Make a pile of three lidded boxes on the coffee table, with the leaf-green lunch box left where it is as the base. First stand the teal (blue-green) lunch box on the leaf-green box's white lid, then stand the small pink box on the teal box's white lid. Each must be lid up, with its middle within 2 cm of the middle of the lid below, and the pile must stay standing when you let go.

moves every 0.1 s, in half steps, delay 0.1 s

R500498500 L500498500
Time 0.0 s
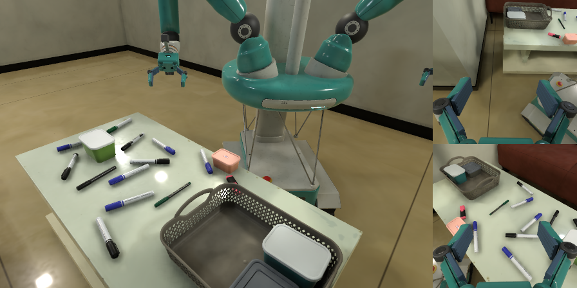C532 R459576458503545411400497495096e468478505 L672569433438550439429499571096e682476491

R508502485500496500500
R523510461502492499500
R538518438502486499500
R546524423503482501500
R551526415503482501500
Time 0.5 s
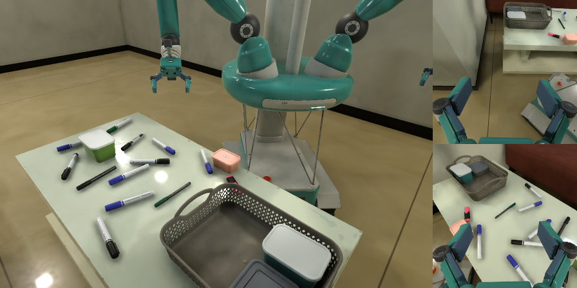C532 R467580445512547412401497485096e465481498 L672569433438550439429499571096e682476490

R553526414502482499500
R553526414504480498500
R552526413504480500500
R552524413503482501500
R552524413503482501500
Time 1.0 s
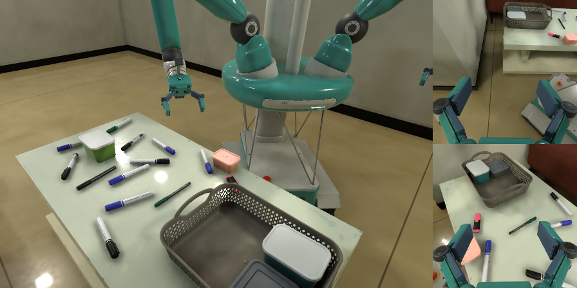C532 R481588421528549417406498467096e463488479 L672569433438550439429499571096e682476491

R550526414503480501500
R550526414503480501500
R550526414503480501500
R552524413503480501500
R552526413503482501500
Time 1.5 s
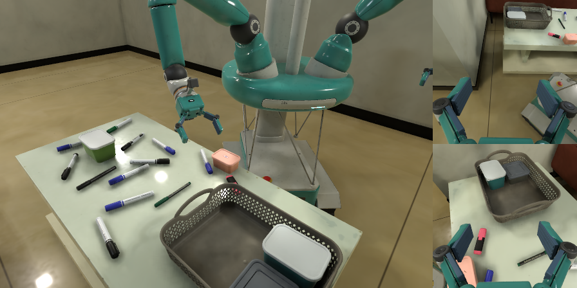C532 R496595397543551426414499449096e467496460 L672569433438550439429499571096e682476491

R550526414501482502500
R550526414501482502500
R551528415503482501500
R554528416503484501500
R552528417501484502500
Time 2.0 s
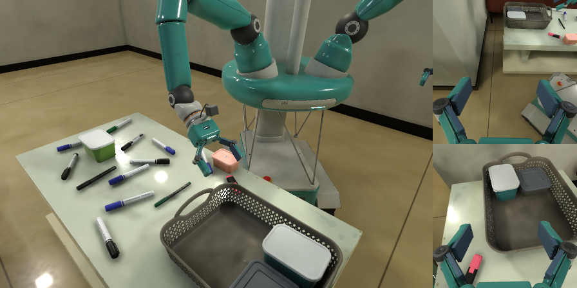C532 R510604373555554436424500435096e476507442 L672569433438550439429499571096e682476491

R552530417501484502500
R554532416503486501500
R552532422501486502500
R548530431501488502500
R539524444500492500500
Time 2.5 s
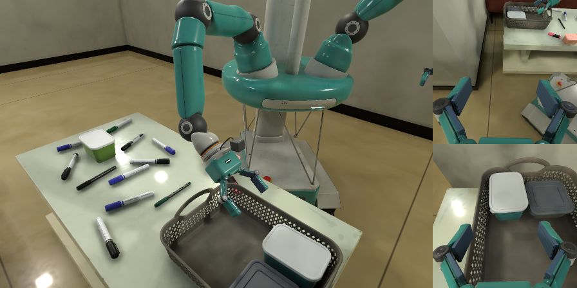C532 R525613352563555445434500425096e488524428 L672569433438550439429499571096e682476491

R526516459500494500500
R513508477
R504500491
hold
hold
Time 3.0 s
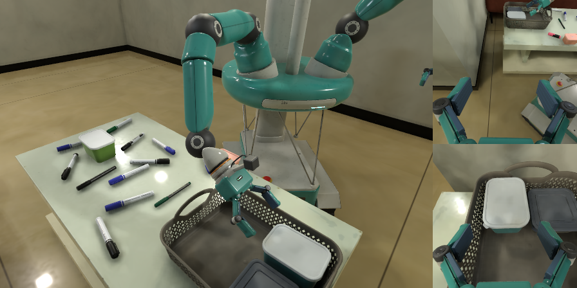C532 R529615346564555447436500423096e493530425 L672569433438550439429499571096e682476490

hold
hold
hold
R498496501
hold
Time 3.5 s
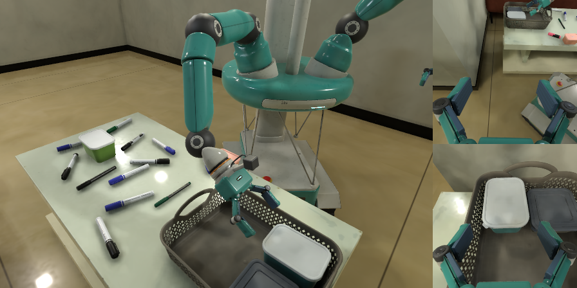C532 R529615346564555447436500423096e492529425 L672569433438550439429499571096e682476490

hold
R502498499
R512510489
R524524481
R530530476
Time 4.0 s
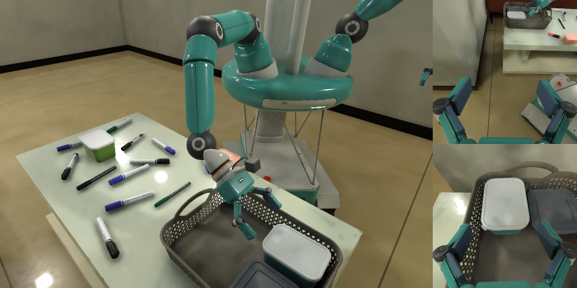C532 R531618344564555447436500423096e495533424 L672569433438550439429499571096e682476490

R531526473
R531518473
R530514476
R530510476
R528506476
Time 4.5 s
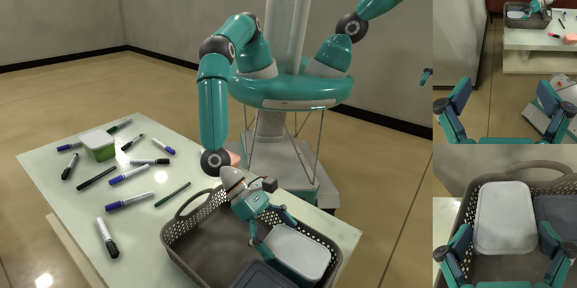C532 R540624336564555447436500423096e503544421 L672569433438550439429499571096e682476491

R523502479
R521502485
R513500491
hold
hold
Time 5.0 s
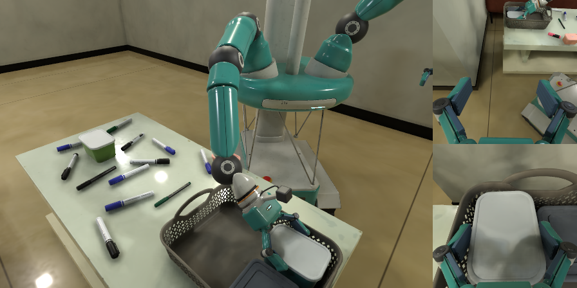C532 R544625333564555447436500423096e507548420 L672569433438550439429499571096e682476490

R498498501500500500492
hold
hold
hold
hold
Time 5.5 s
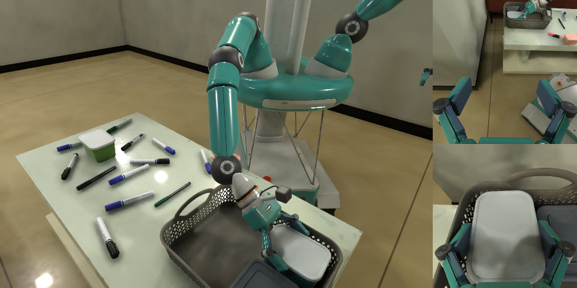C532 R544625333564555447436500423092e507548420 L672569433438550439429499571096e682476490

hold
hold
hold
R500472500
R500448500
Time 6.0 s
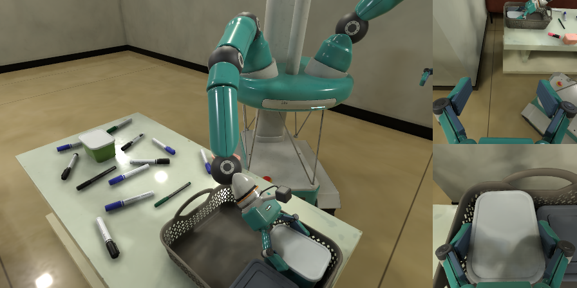C532 R544623333564555447436500423092e507546420 L672569433438550439429499571096e682476490

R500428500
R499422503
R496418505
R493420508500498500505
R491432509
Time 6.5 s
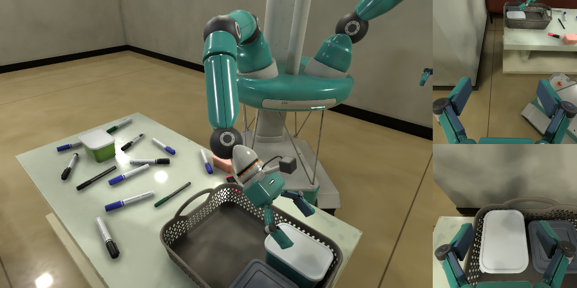C532 R543603334564555447436500423090e504526421 L672569433438550439429499571096e682476490

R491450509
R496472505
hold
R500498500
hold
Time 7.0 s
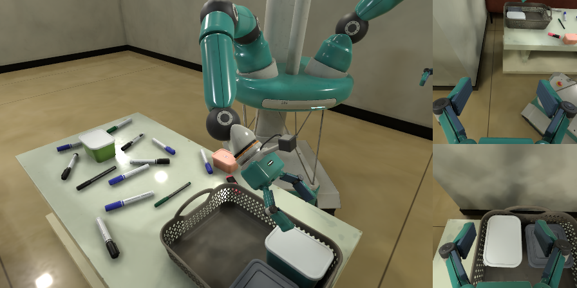C532 R542597334564556447437500423088e502521423 L672569433438550439429499571096e682476490

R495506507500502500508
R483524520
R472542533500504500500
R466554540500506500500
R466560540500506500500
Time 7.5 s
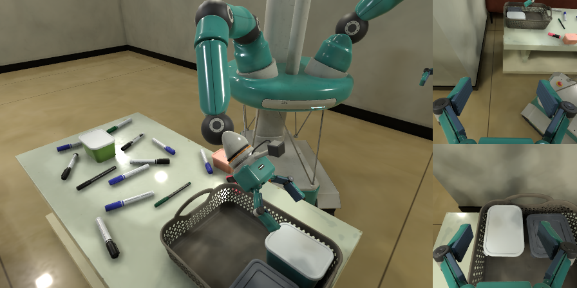C532 R537605341563556445434500425096e498522424 L672569433438550439429499571096e682476490

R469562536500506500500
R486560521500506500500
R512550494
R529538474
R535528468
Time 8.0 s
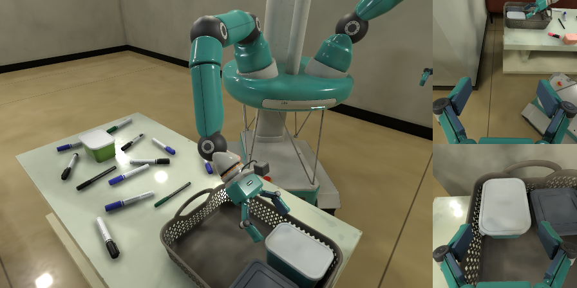C532 R536621343561556443431500427096e498533423 L672569433438550439429499571096e682476490

R535520468
R534512469
R530508471
R526504476
R518502482
